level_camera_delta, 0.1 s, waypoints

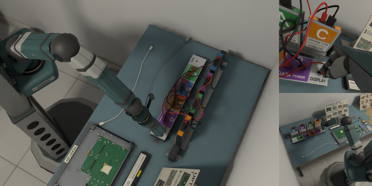R -11 1367 497, 6 96 27, 65 16 -74, 0, tips 1 41 123, 18 46 124, 6 45 63. Base. Camera 1431, -7 89 45, 100 7 0

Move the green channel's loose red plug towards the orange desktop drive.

R501495504t514508499i501495498m500500500 B499500500
